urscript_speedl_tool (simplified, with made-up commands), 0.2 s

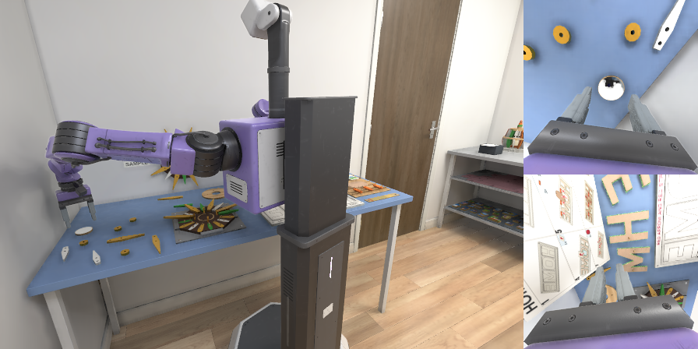R 0 258 1177, 0 100 0, 39 0 -92, 21. L -667 407 812, 0 100 0, -74 1 -68, 66. Base. Camera 455, -1 29 96, 100 2 0

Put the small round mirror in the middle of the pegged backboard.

right: speedl(in_tool([0.000, 0.000, 0.000, 0.00, 0.00, 0.00]), a=5)
right: rq_move(198)
left: speedl(in_tool([-0.001, -0.002, 0.002, 0.00, 0.00, 0.00]), a=5)
left: rq_move(76)
set_base([0.000, 0.000, 0.00])
